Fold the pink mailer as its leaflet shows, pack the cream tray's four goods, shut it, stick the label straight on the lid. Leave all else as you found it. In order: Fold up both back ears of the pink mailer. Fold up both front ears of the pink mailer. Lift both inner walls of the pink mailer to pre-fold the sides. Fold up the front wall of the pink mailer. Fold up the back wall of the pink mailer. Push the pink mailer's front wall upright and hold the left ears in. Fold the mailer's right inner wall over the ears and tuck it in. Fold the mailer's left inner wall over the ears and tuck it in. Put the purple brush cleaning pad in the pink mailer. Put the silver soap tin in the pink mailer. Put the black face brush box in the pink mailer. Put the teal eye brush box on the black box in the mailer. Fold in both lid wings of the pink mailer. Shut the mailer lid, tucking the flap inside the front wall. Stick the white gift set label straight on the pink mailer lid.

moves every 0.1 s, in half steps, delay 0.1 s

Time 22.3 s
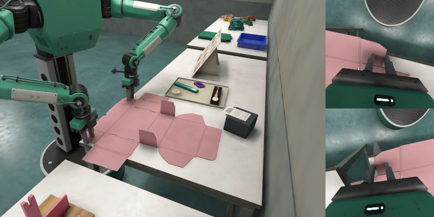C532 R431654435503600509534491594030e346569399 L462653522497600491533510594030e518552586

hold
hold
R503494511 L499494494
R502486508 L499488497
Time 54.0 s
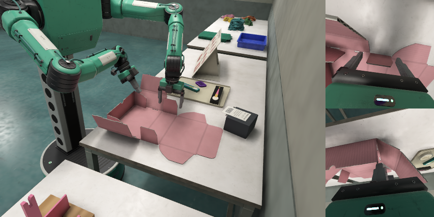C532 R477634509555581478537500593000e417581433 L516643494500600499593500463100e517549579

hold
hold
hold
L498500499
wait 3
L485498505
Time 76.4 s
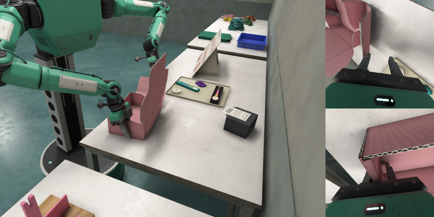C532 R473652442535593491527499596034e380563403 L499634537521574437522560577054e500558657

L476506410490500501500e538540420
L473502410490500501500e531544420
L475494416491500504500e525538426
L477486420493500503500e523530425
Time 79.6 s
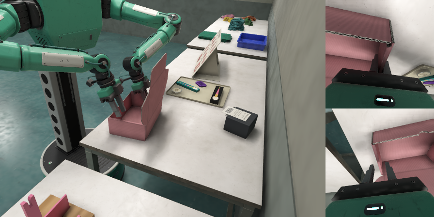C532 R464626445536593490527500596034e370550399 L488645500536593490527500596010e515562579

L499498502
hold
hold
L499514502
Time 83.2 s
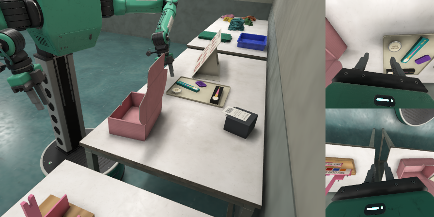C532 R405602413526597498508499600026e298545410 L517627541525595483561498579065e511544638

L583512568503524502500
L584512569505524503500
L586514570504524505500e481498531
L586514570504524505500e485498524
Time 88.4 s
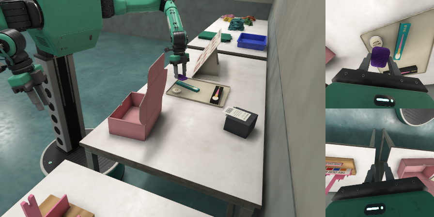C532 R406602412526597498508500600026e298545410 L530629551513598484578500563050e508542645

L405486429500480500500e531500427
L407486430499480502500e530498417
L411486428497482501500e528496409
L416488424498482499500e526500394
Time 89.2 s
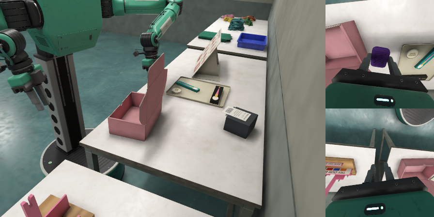C532 R406602412526597498508500600026e298544410 L495624519517598488558499581050e518541607

L464500395500480500500
L471500392498480499500e483510376
L473502389498482499500e476512379
L475502388498482499500e469514384
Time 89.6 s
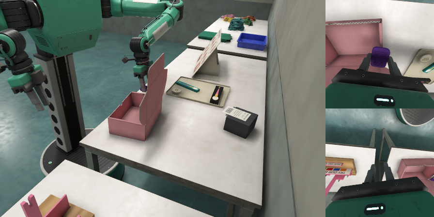C532 R406602412526597498508500600026e298545410 L486625497518598491546500589050e517544581

L475504388498482499500e463516390
L477504389497482501500e457518395
L475502388497482501500e450518396
L477502396500484500500
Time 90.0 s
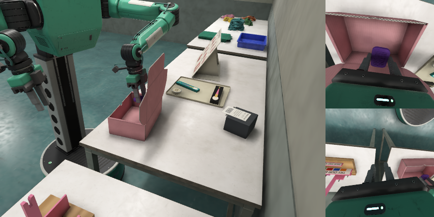C532 R405602412526597498508500600026e298545410 L481626472519598493534500594050e509547557

L485500434498490499500
L495498478498496499500
hold
L503498507
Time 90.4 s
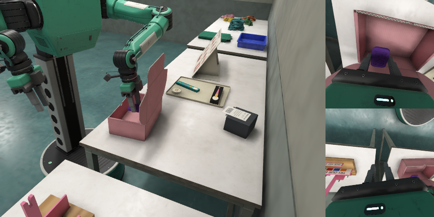C532 R405602412526597498508500600026e298545410 L478627457520598495526500596050e502549544

L502506504
L512542500
L520580498
L519602500e486558492
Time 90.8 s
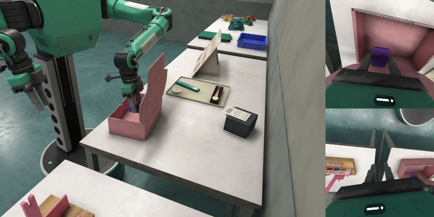C532 R405602412526597498508500600026e298545410 L479630458520598495526500596050e502552544

L508602503e483556489
L502570504e486542492
L500540504e492528497
L499516502e493512493
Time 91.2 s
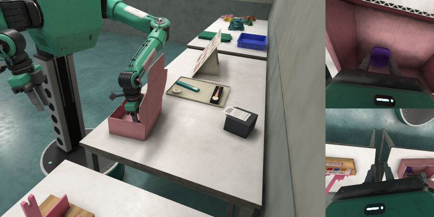C532 R406602412526597498508500600026e298545410 L482650457520598495526500596050e499563543

L499510502
hold
L501500503
hold
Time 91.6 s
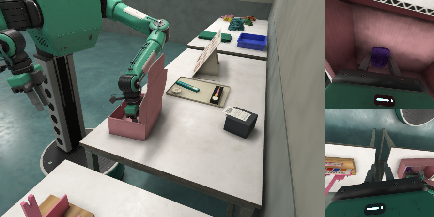C532 R405602412526597498508500600026e298545410 L481652457520598494527500596050e499564542

hold
L501498503500500500509
L500490504
L495452504
L491408504
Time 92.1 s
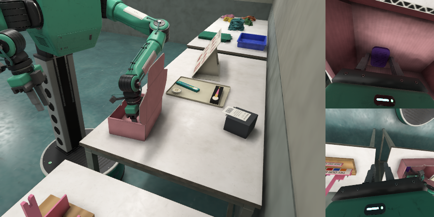C532 R406602412526597498508500600026e298545410 L482652457520598494527500596059e499564543

L490386505e514434504
L493392512
L499416535
L508450564
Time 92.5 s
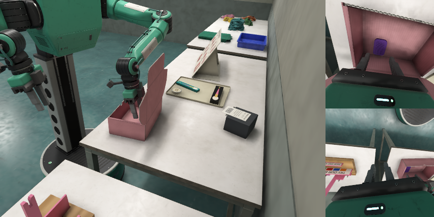C532 R405602412526597498508500600026e298545410 L480632458520598494527500596059e502552545

L517474590
L522490605e541482582
L523496614
L523496614
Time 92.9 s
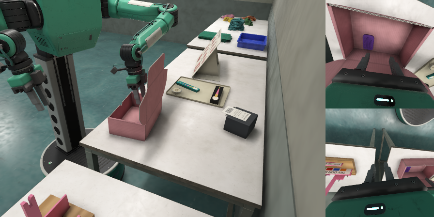C532 R406602412526597498508500600026e298545410 L483625475520598494527500596059e510546559

L522498613
L522496613e524490602
L526498610e518488600
L529498608502500501511e513488604
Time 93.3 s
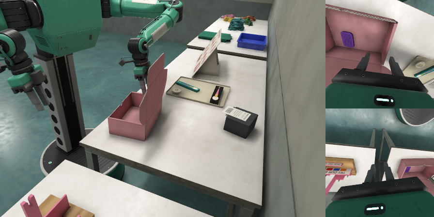C532 R405602412526597498508500600026e298545410 L487624498520598494527500596059e517544581

L535502602e507494606
L545506599500500500500e501496609
L553512592
L562514586
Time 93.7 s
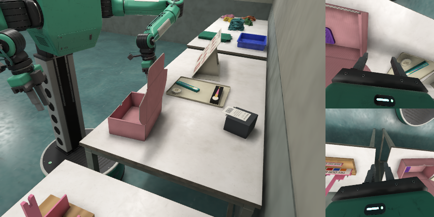C532 R405602412526597498508500600026e298545410 L495625519520598494527500596070e519542604

L571518579
L574522574e482502585
L582524572e480502574
L584526569e479506567
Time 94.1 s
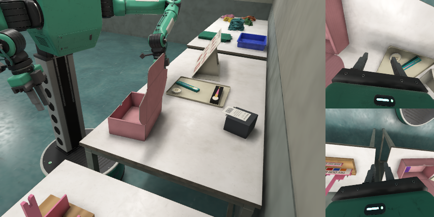C532 R406602412526597498508500600026e298545410 L509629535520598494527501596070e515544625

L587526568e479508560
L580524564e481506549
L549514542
L517504518
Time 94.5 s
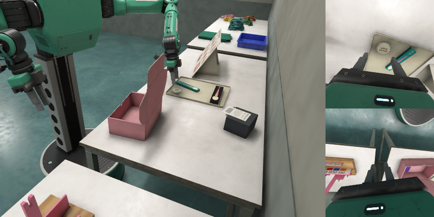C532 R406602412526597498508500600026e298545410 L527634549520598494527501596070e511545638

hold
L498498499
L498506499500500500497
L491542499500500500496
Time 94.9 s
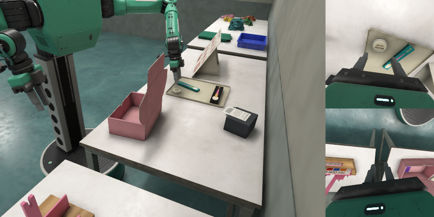C532 R406602412526597498508500600026e298545410 L529635551520598494527500596070e510545640

L485576498
L487576499
L496550500500500500497e508520476
L499526502e506504483
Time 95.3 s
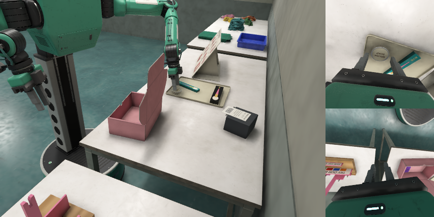C532 R406602412526597498508500600026e298545410 L527647550520598494527500596066e512550636

L497514501500500500497e504504490
L499506502
L498506503500500500497
hold
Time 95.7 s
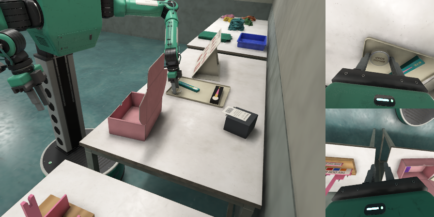C532 R405602412526597498508500600026e298545410 L527651550520598494527500596060e512551634

hold
L501472503
L497438501
L489412491
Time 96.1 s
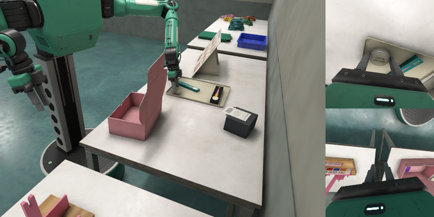C532 R406602412526597498508500600026e298545410 L528647550520598494527500596059e512551635

L474414481e502466501
L451432462e510470473
L429454444
L416468434
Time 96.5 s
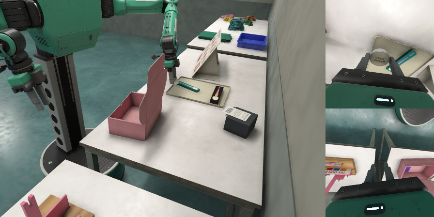C532 R405602413526597498508500600026e298545410 L520632544520598494527500596059e512544636

L414472430
L415476428e522494408
L422478425e519494398
L431482417e514498391
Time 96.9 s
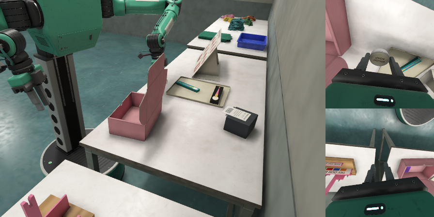C532 R406602412526597498508500600026e298545409 L503627529520598495527500596059e517543620

Re504500498 L442488412e508500389
L453490405e503500386
L461496400e495506384
L469502398e489514389
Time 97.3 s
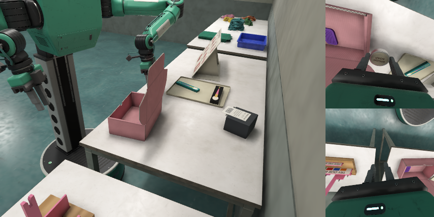C532 R406602412526597498508500600026e298545410 L491624510520598495527500596059e519543596

L475504393e483514391
L481504391e476512395
L482504397
L488502436
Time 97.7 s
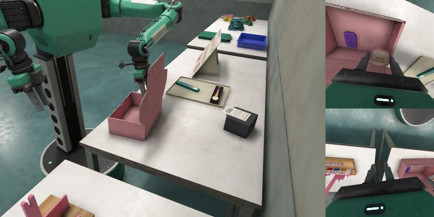C532 R405602412526597498508500600026e298545410 L486626487519598495527499596059e515545573

L496500476
hold
hold
L500498504498500499500
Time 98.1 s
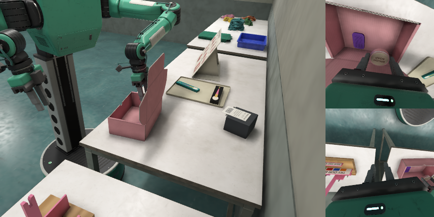C532 R406602412526597498508500600026e298545410 L485626481519598495527500596059e513546566

hold
L508522503
L520562503
L524594503e494552491
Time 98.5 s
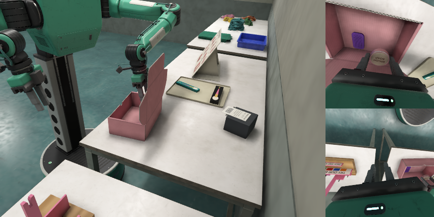C532 R405602412526597498508500600026e298545410 L486629481520598494527500596059e513547566

L518604502e490558486
L508590503e490550489
L500558504
L498526503
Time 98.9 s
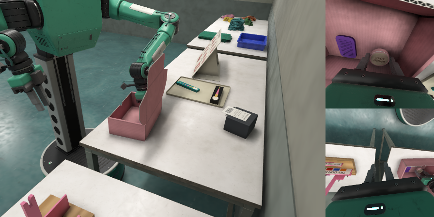C532 R406602412526597498508500600026e298545410 L490649481520598495527500596059e511558564

L498512503
L499506502
hold
hold
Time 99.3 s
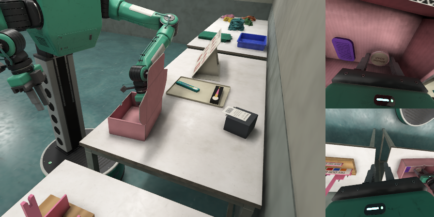C532 R405602412526597498508500600026e298545410 L489651481520598494527500596059e511561564

L501504503500500500509
L501494503
L495456504
L492408505e511448512
L490384505e511434512
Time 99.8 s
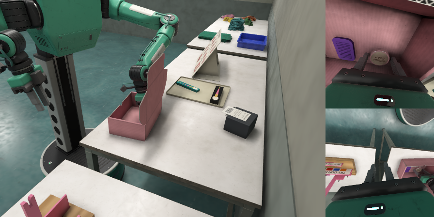C532 R406602412526597498508500600026e298545410 L489649481520598494527500596068e511559564

L490390513502504501500e509436512
L496418540502512501500
L507450572503522502500
L514478598505532503500
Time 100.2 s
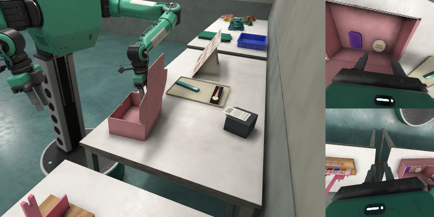C532 R405602412526597498508500600026e298544410 L488627485520598494531500595068e514546569

L517490609505538503500
L519496609505538503500e516484611
Re504504498 L528498602505538503497e508482609
L541500589505538503497e502484603
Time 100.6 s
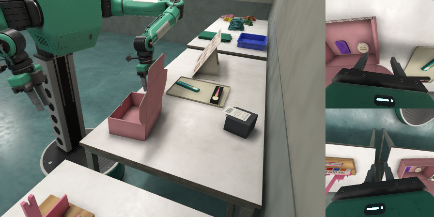C532 R406602412526597498508500600026e298544410 L491624506516598492553498585068e518543591

L555504582507538504500
L570502565506538501500
L582508554506538501500
L593508539505538503500
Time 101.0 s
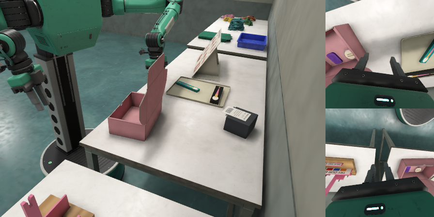C532 R405602412526597498508500600026e298544410 L502625522512599492575496567065e518540612

L602510533505538503500
L607510529505540503500
L606510526506538501500e499504506
L607510524506538501500e500504500
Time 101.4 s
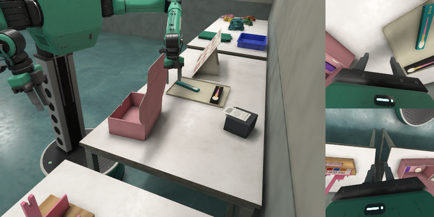C532 R406602412526597498508500600026e298544410 L523627529508599493590496543065e516541621

L609510525504540500500e501508494
L608512527503540502500e503514488
L608512527505538503500e505516477
L608510527506538501500e508518465
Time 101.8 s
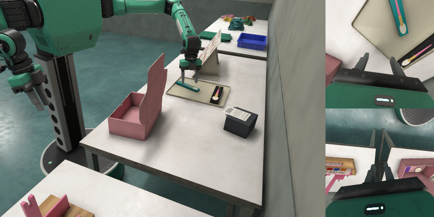C532 R406602412526597498508500600026e298544410 L546629534504600494599497517065e516543621

L607508524504540500500e507518459
L609510525504540500500e506524452
L609510525503538502500e506532440
Re504500498 L611512527506540501500e506536422
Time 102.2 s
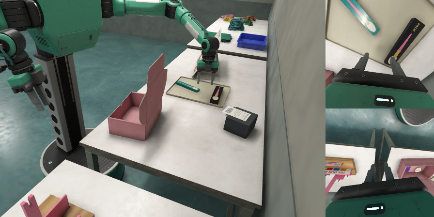C532 R406602412526597498508500600026e298545410 L569632539501600497599498489065e518546613

L603508524504538500500e504538411
L563504516503524499500
hold
hold
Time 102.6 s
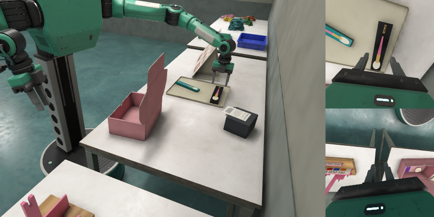C532 R406602412526597498508500600026e298545410 L589634544499600500594501466065e518553599

hold
hold
L500500500
L498522499500502500503
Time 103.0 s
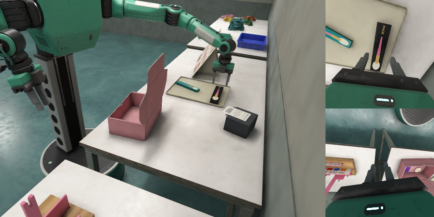C532 R405602412526597498508500600026e298545410 L589634544500600500594500465065e518553599

L496564500
L494582501500502500497
L496566502500502500500
L499536502500502500497
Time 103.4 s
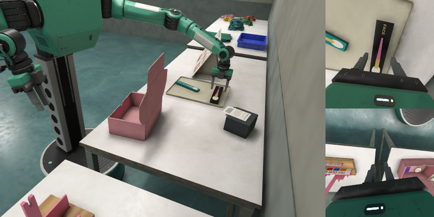C532 R406602412526597498508500600026e298545410 L589645543500600500593500464064e518560596

L497518501
L496508502500500500497
L498502503
L499500502500500500497
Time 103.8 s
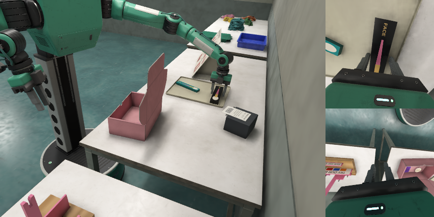C532 R406602412526597498508500600026e298545410 L589651543499600500593501463058e517564593

hold
L497498501498500499497
hold
L498498503500500500497
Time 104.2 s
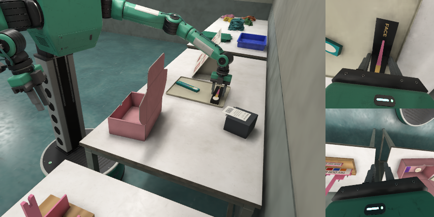C532 R406602412526597498508500600026e298545410 L589651543500600500593500463052e517564593

hold
L497498501500500500497
L497498501
L499486502
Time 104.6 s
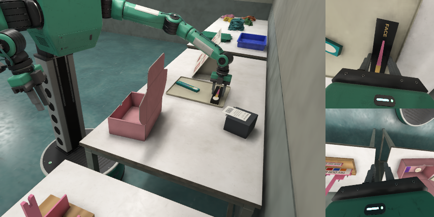C532 R406602412526597498508500600026e298545410 L589651543500600500593500463047e517564593

L498458503e506472506
L494428501
L483414501
L460424501500498500500
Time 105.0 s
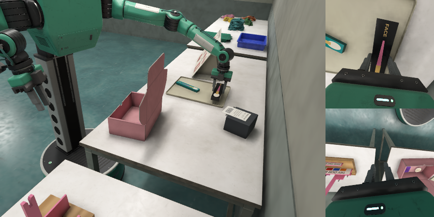C532 R406602412526597498508500600026e298545410 L589643543500600500593500463047e518558597

L427448499
L403470496500498500500e498462567
Re507500497 L392482496e495466561
L386486495e493474557
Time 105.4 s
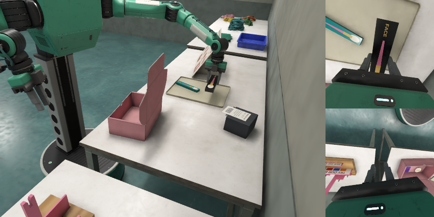C532 R406602412526597498508500600026e298545410 L576632543500600500593500465047e518548611

L384486496499498502500e491482549
L383488495e491486541
L386486495e493486531
L386488495502498501500e495488520
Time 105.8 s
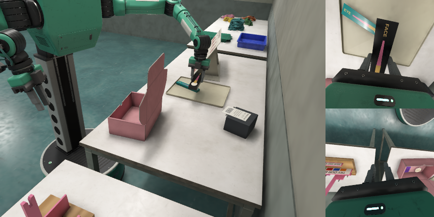C532 R406602412526597498508500600026e298545410 L552629542500600500594500466047e516543623

L386488495e495490520
L386488495499498502500e496492514
L386486495499498502500e497490508
L386486495
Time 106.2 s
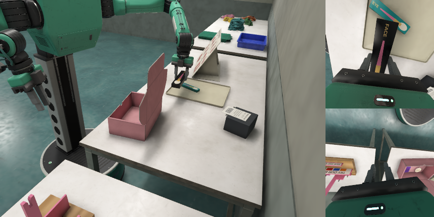C532 R406602412526597498508500600026e298544410 L529627541500600500594500467047e515541628

L387488493500498500500
L394486486
L403490475499498502500
L411492461e514496440
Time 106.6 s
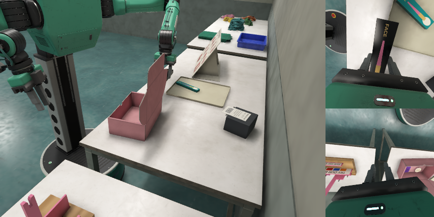C532 R406602412526597498508500600026e298545410 L506624539501600500595499468047e515540627

L420494448502498501500e517494423
L431496436500498500500e515498408
L443498422500498500500e511504396
L453498409499498502500e507504391
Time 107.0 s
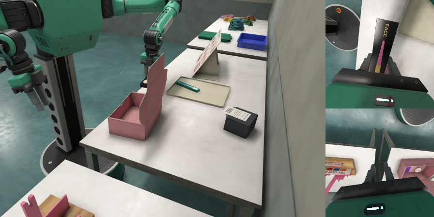C532 R406602412526597498508500600026e298545410 L489623528500600500595500470047e518539612

L458502401499498502500e499510384
L464500395e491510382
L466504396500498500500e487514388
L465502393e480512389
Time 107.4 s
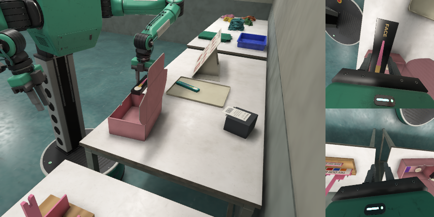C532 R406602412526597498508500600026e298545410 L480624508500600501596500471047e518540588

L464502395498498499500e474512394
L466504396e467514397
L467502394498498499500e462516399
L471500411e465516417
